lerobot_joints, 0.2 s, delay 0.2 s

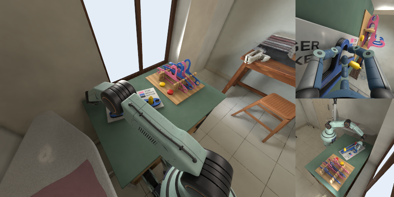R joints -15 58 61 121 -81 -23, 594 -46 49, 1 -85 -52, -43 -48 77, 20, tips 0 -19 147, 15 9 147, -16 9 146. Torso joints 182. Base. Camera 40 163 668, 52 -40 -75, -61 -80 0
{"j1.pos": -14.8, "j2.pos": 57.7, "j3.pos": 61.4, "j4.pos": 120.7, "j5.pos": -81.5, "j6.pos": -22.8, "grip.pos": 14, "thumb_x.pos": 0.0, "thumb_y.pos": -18.5, "thumb_z.pos": 146.7, "index_x.pos": 15.5, "index_y.pos": 8.8, "index_z.pos": 146.9, "middle_x.pos": -15.6, "middle_y.pos": 9.0, "middle_z.pos": 146.2, "t1.pos": 181.8, "forward.pos": 0.0, "left.pos": 0.0, "turn_left.pos": 0.0}

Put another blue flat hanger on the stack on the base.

{"j1.pos": -14.9, "j2.pos": 55.7, "j3.pos": 61.6, "j4.pos": 121.1, "j5.pos": -82.1, "j6.pos": -24.5, "grip.pos": 14, "thumb_x.pos": 0.0, "thumb_y.pos": -17.9, "thumb_z.pos": 146.6, "index_x.pos": 15.3, "index_y.pos": 8.8, "index_z.pos": 147.0, "middle_x.pos": -15.5, "middle_y.pos": 9.5, "middle_z.pos": 146.1, "t1.pos": 181.8, "forward.pos": 0.0, "left.pos": 0.1, "turn_left.pos": 0.0}
